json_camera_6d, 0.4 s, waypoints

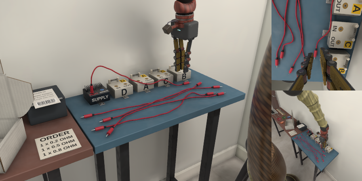R 184 -93 953, 7 86 50, -61 -36 71, 18. Camera 1179, -1 -90 -44
{"arm": {"position": [0.184, -0.093, 0.953], "rotation": [-0.792, 0.353, -0.499, -0.607, -0.364, 0.706], "gripper": 0.018}}

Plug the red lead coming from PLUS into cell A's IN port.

{"arm": {"position": [0.196, -0.069, 0.975], "rotation": [-0.885, 0.215, -0.412, -0.465, -0.386, 0.797], "gripper": 0.018}}
